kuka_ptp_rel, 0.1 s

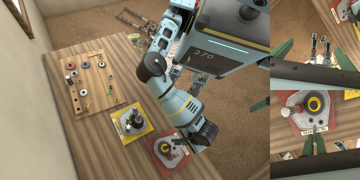R joints 109 9 -104 77 -87 76 110, 514 -6 905, -1 0 -100, -67 -75 1, 9. L joints 119 40 -66 113 110 -114 79, 395 178 1181, 0 0 -100, 0 -100 0, 110. Torso joints 460. Base. Camera 724 -252 1624, -47 -9 -88, -34 93 9

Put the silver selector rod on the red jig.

R: PTP_REL {A1 -0.55, A2 -0.82, A3 -0.11, A4 -1.50, A5 -0.12, A6 -0.22, A7 -0.60}
R: GRIP(0.0)
L: PTP_REL {A1 -0.02, A2 0.03, A3 0.00, A4 -0.01, A5 -0.02, A6 0.00, A7 -0.05}
